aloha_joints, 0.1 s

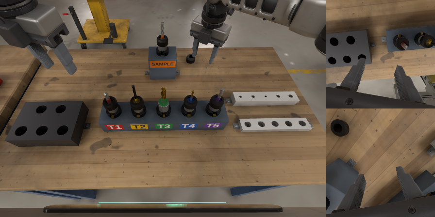R joints 85 18 -95 54 -90 82 -110, 580 -145 134, 0 1 -100, -56 -83 0, 56. L joints 99 59 -88 116 -81 97 -140, 387 234 267, 0 0 -100, -30 -95 0, 53. Torso joints 476. Base. Head 0 57. Camera 110 0 516, 54 0 -84, 0 -100 0
[1.731, 1.027, -1.532, 2.029, -1.418, 1.686, -2.438, 0.48, 1.480, 0.319, -1.649, 0.940, -1.571, 1.434, -1.919, 0.51, 0.476, 0.000, 0.000, 0.000, -0.002, 0.999]

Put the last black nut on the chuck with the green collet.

[1.731, 1.027, -1.532, 2.029, -1.417, 1.686, -2.438, 0.48, 1.463, 0.244, -1.651, 0.792, -1.580, 1.411, -2.146, 0.51, 0.476, 0.000, 0.000, 0.000, -0.001, 0.997]
